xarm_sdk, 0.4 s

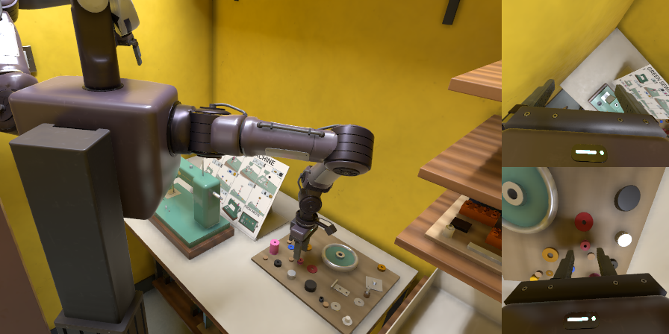R 242 -492 56, 0 0 -100, -86 51 0, 40. L 601 213 554, 38 -1 -92, -1 -100 1, 110. Base. Camera -601 -372 822, 87 7 -48, 11 -99 6
right.set_servo_cartesian([242.2, -491.9, 56.1, 180.0, 0.1, -120.6])
right.set_gripper_position(312)
left.set_servo_cartesian([601.1, 213.3, 553.8, 179.5, -22.5, -0.1])
left.set_gripper_position(850)
base.move(0.0, 0.0, 0.0)

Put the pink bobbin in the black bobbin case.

right.set_servo_cartesian([242.6, -492.0, 42.9, 179.9, 0.2, -120.6])
left.set_servo_cartesian([601.1, 213.2, 553.9, 179.5, -22.5, -0.1])
base.move(0.0, 0.1, 0.0)
